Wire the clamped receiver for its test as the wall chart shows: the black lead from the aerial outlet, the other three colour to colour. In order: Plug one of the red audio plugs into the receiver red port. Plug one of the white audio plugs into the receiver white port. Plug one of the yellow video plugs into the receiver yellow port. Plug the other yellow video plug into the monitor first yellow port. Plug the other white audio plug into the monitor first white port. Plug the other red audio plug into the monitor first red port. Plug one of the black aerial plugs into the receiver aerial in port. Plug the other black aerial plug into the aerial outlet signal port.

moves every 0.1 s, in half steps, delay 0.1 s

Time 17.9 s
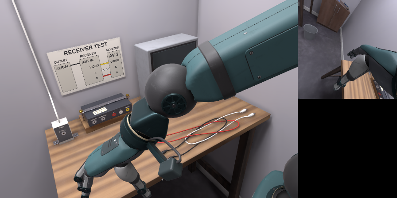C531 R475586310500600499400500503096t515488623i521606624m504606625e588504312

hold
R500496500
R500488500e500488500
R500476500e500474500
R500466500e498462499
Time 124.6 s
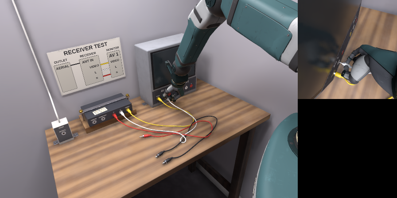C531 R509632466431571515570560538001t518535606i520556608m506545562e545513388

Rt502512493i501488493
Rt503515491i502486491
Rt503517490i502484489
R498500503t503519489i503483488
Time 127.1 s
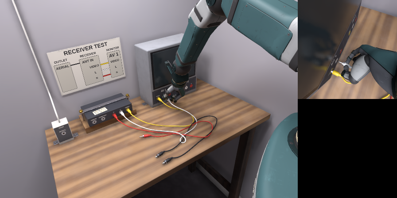C531 R510633464433573511571559539000t518535606i521556608m506545562e545513388

R496500507
R497500505
R497500505
hold
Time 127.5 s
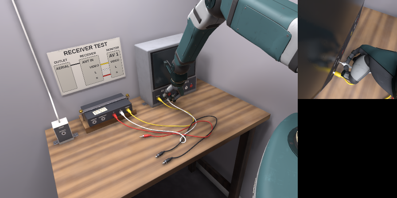C531 R509633466433573510571559539000t518535606i521556608m506545562e545514389

hold
hold
R499498502
R498498503
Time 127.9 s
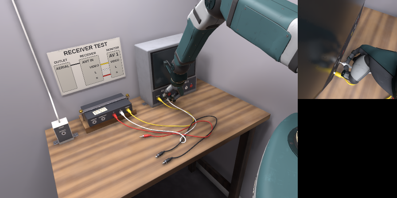C531 R509633466433573510571559539000t518535606i520556608m506545562e545514389

R497500505t502509495i500491494
R497500505t502511494i500489493
Rt503513493i502487492
Rt503515492i501485491
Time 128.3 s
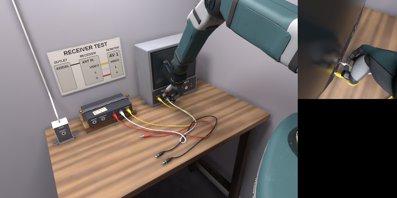C531 R508633467433573510571559539000t518535606i521556608m506545562e545515389

Rt503517491i500483488
Rt503515492i503486491
Rt503514492i503488492
R502500501502500501500t502511495i502490494
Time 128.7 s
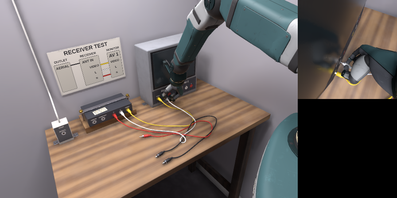C531 R508633467433573510571559539000t518535606i519555608m506545562e544515389

R502498497507506504500t503509495i502492495
R504498493511510509500t502508496
R504498493511512509500t502507496i501493496
R504498498509510508500t501505498i500495497
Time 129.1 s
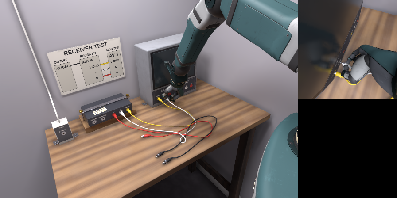C531 R509632466431571516570560539001t519535606i519555608m506545562e545513388

Rt500502499i500497498
R499500502502502501500i501498499m500499502
Rt500502499m500499504
Rm500499504
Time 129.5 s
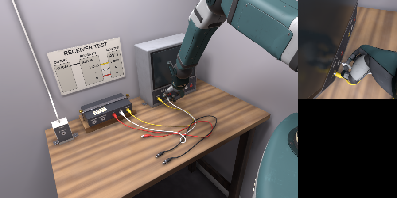C531 R509632466429567522570560539001t519534606i519556608m506545563e545512388

Ri500497498m500500503
hold
R499500502t500503499m500500501
R497500505t500506498i501494497
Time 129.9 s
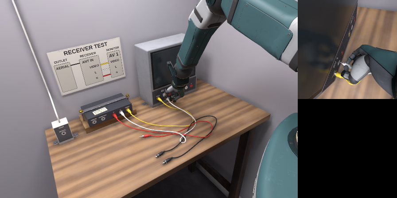C531 R509632467429567522570560539001t518534606i519556608m506544567e545512388

R492498509t501509496i502491495m500500499
R490496513t502509495m500500497
R491496516t502511494i502488493
R491496516t503512494i503487492m500501497
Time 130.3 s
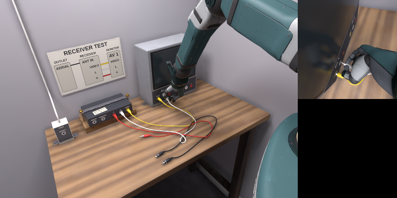C531 R508632468429567522570561538000t517535606i519556608m506544565e545513388

R492496514500500500500t503514493i502485490
R492496509t504516491i502484489
R492496509t504517490i504483488
R493496512
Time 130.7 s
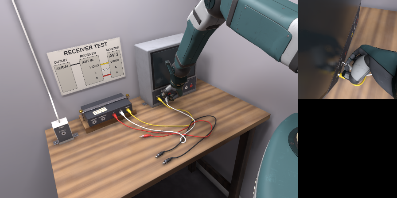C531 R507632469429567522570561538000t516536605i519556608m506545563e544514388

R495496513
R495496513i504482488
R495496513
R493496512
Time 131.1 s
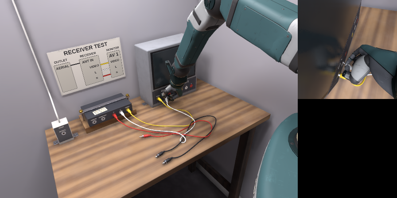C531 R507632469429567522570561538000t515536605i519556608m506545563e544514389

R492496514
hold
R492494514
hold
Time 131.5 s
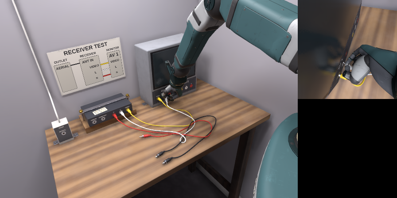C531 R507632469429567522570561538000t515536605i519556608m506545563e544515389

hold
Rt507516492
hold
hold
hold
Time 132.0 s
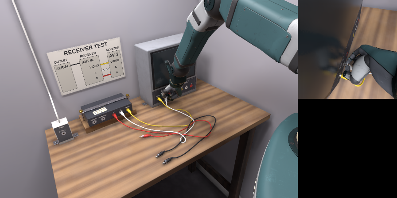C531 R506632470429567522570561538000t514537605i519556608m506545563e544515389

hold
R493494508
R494494510
R496496511
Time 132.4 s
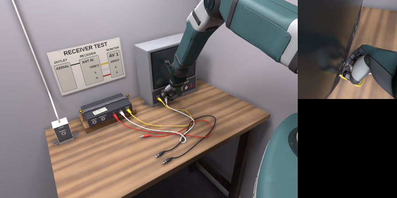C531 R506632470429567522570561538000t514537605i519556608m506545563e544515389

hold
R497498510
R495498509t509516492i504482487
R492498509
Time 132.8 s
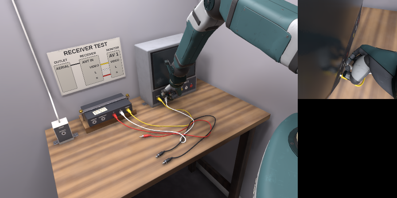C531 R506632470429567522570561538000t514537605i519556608m506545563e544515389

hold
hold
hold
hold
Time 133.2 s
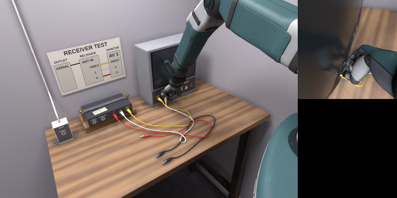C531 R506632470429567522570561538000t515536605i519556608m506545563e544515389

hold
hold
Rt505509496i502489493
Rt500501500i500499500
Rt500498500i499502500
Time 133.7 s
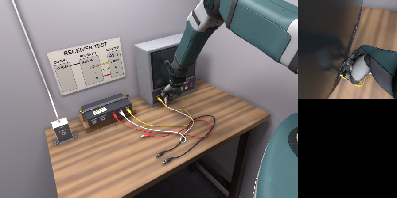C531 R506632470429567522570561538000t515536605i520556608m506545563e544515389

Rt500496501i498504500
Rt501493500i498508499m500499502
Rt503492502i499509500m500499506
Rt503495501i499509500m500498507
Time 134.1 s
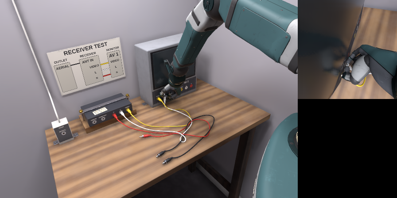C531 R506631471429567522569561538005t514532605i518559607m506545564e544515389

R499500502t502500501i499506501m500499507
R500500500t501500500m500500506
R501500498t502503499i501496499m500501503
R506502494t502507497i502491497m500501498
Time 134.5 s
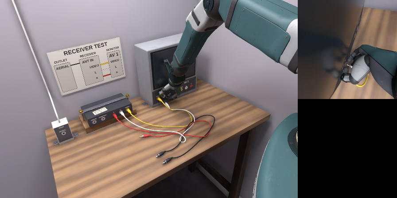C531 R506631471429567522569561538013t516528606i517568608m506543572e544515389

R509502489503498499500t502510496i502488495m500500497
R510500487t501507498i501492498m500500497
R509500489t500495503i499505503m500500502
R506502490
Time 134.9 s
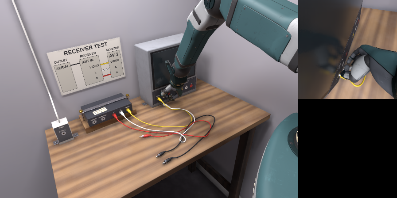C531 R507632469429567522569560540000t518537603i519557604m506544570e544514388

R506502490
R504500493m500500502
hold
hold
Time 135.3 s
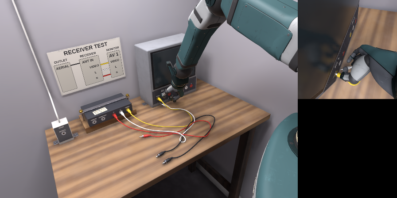C531 R508632467429567522569560540010t518529607i518564608m506544573e545512388

hold
R498502499t500505500i500495500
R498504499
Ri500495500
Rt500502500i501495500
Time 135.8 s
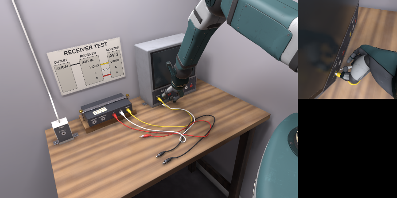C531 R508632467429567522569560540005t518533607i518561608m506544574e545513388

Ri501495500
Rt500502500i501495500
Rt500503500i500495500
Ri500495500
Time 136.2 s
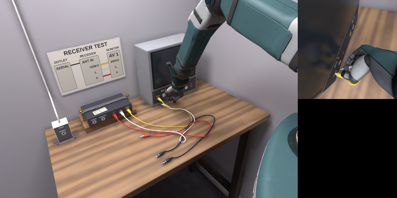C531 R508632467429567522569560540000t518535607i519556608m506544574e545513388

Rt500503500
Rt500503500
Rt500504500
Rt500505499
Rt500502498i501497498
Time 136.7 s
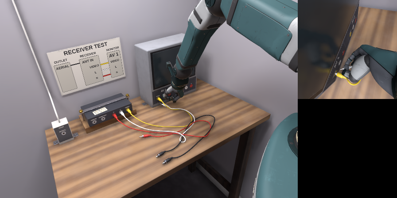C531 R508632467429567522569560540000t518539607i519552608m506544574e545513388

Rt500502498m500500497
hold
Rm500500497
Ri500498499m500500497
hold
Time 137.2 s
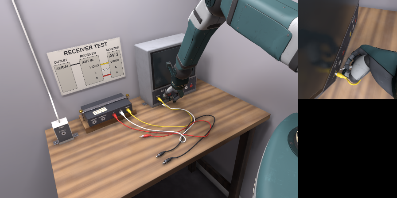C531 R508632467429567522569560540000t518540606i520551608m507544571e545513388

Rm500500498
R498498503t500501499
R496498507
R493496508
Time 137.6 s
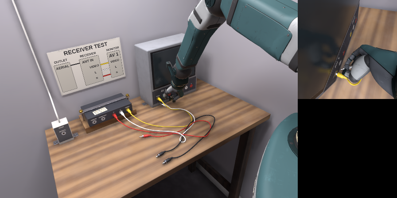C531 R508632468429567522569560540000t517539606i519551608m507544569e544513388

R495496509
R496498507i500499499
R496500507
R494498506
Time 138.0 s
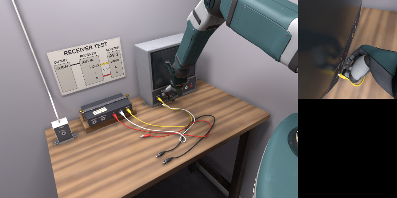C531 R507632469429567522569560540000t517539606i519551608m507544569e544514388

hold
R499498502
R500500504
hold
